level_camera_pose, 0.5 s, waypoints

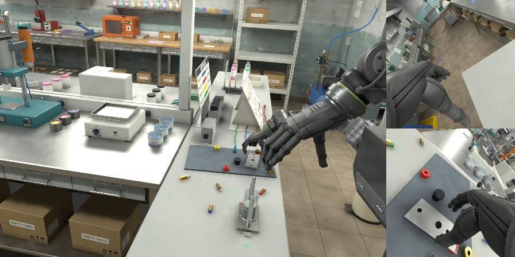R 306 662 1228, 0 100 0, -95 0 31, 60, tips 13 3 105, 20 75 105, 5 75 105, -8 34 55, -18 33 50. L 191 264 467, 0 100 0, 100 0 -3, 81, tips 13 10 103, 18 -89 104, 3 -90 105, -11 -90 102, -24 -88 86. Base. Camera 719, 2 41 91, 100 -5 0
R577665557500600500405500531060t500500500i500500500m500500500r500500500l500500500 L548566367500600500600500497081t500500500i500500500m500500500r500500500l500500500 B500500500

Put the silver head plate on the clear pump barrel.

R577674556500600500405500531060i500499500m500499500
